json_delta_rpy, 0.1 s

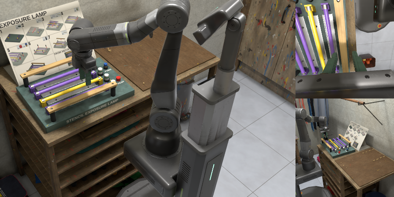R 357 179 190, 0 0 -100, -100 3 0, 37. Base. Camera -704 769 1135, 57 -50 -65, -63 -78 5

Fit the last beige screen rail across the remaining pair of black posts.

{"arm": {"position": {"x": -5.9, "y": -3.4, "z": 12.1}, "grip": 0.70}}
